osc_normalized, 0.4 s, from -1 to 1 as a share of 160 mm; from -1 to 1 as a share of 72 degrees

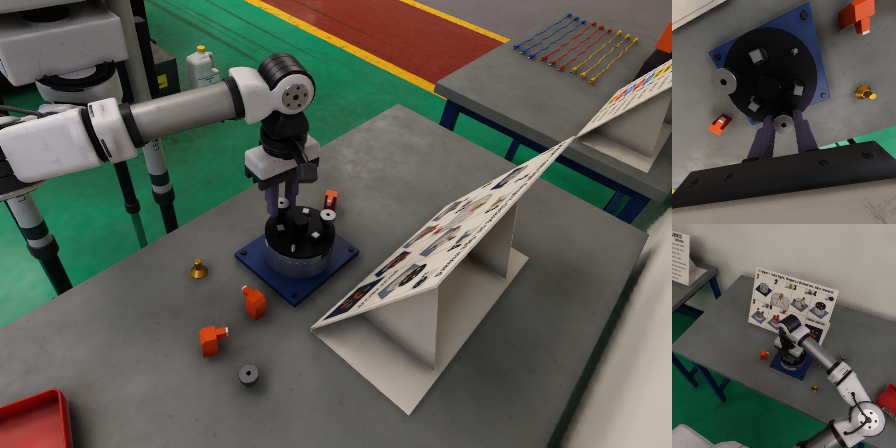R 647 137 944, 0 0 -100, -7 -100 0, 26. Base. Camera 1065 -232 1467, -44 55 -71, 70 70 12

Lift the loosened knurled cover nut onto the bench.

[0.001, 0.003, 0.008, -0.001, 0.000, 0.657, 0.75, 0.000, 0.000, 0.000]
